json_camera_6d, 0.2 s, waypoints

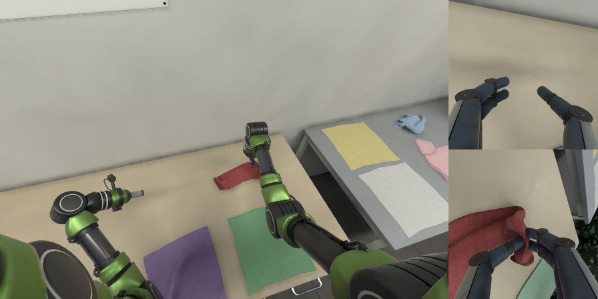R 196 86 901, 53 68 50, 76 -12 -64, 0, tips 0 -7 141, 12 10 145, -12 11 146. L -370 189 740, 0 19 98, 97 -25 5, 45, tips 0 32 146, 12 -31 147, -12 -31 146. Base. Head 0 52. Camera 1598, 0 -62 -78
{"right": {"position": [0.196, 0.086, 0.901], "rotation": [0.374, -0.722, 0.581, 0.759, -0.121, -0.639], "gripper": 0.000, "thumb": [0.000, -0.007, 0.141], "index": [0.012, 0.010, 0.145], "middle": [-0.012, 0.011, 0.146]}, "left": {"position": [-0.370, 0.189, 0.740], "rotation": [-0.254, -0.949, 0.187, 0.967, -0.249, 0.047], "gripper": 0.045, "thumb": [0.000, 0.032, 0.146], "index": [0.012, -0.031, 0.147], "middle": [-0.012, -0.031, 0.146]}, "base": [0.000, 0.000, 0.000], "head": [0.001, 0.900]}

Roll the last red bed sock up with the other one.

{"right": {"position": [0.183, 0.085, 0.908], "rotation": [0.375, -0.725, 0.578, 0.652, -0.237, -0.721], "gripper": 0.000, "thumb": [0.000, 0.013, 0.129], "index": [0.012, -0.009, 0.135], "middle": [-0.012, -0.008, 0.135]}, "left": {"position": [-0.370, 0.189, 0.740], "rotation": [-0.254, -0.949, 0.187, 0.967, -0.250, 0.046], "gripper": 0.045, "thumb": [0.000, 0.031, 0.146], "index": [0.012, -0.030, 0.147], "middle": [-0.012, -0.030, 0.146]}, "base": [0.000, 0.000, 0.000], "head": [0.004, 0.901]}
